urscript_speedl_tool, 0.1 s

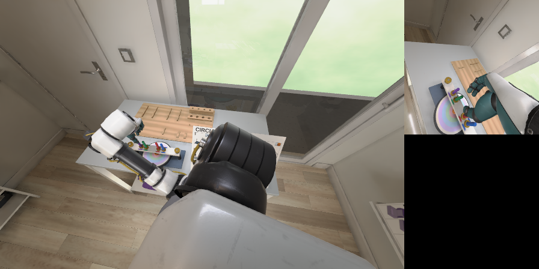R -304 505 361, 0 100 0, -41 0 91, 31, tips 15 24 124, 24 70 125, 6 70 126, -10 40 64, -21 39 58. Base. Head -67 53. Camera 1549, 0 80 60, 100 0 0

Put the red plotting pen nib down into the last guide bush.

speedl(in_tool([0.015, 0.002, -0.005, 0.00, 0.00, 0.00]), a=5)
rq_move(175)
set_thumb([0.000, 0.000, 0.000])
set_index([0.000, 0.000, 0.000])
set_middle([0.000, 0.000, 0.000])
set_ring([0.000, 0.000, 0.000])
set_little([0.000, 0.000, 0.000])
set_base([0.000, 0.000, 0.00])
set_head([0.00, 0.00])
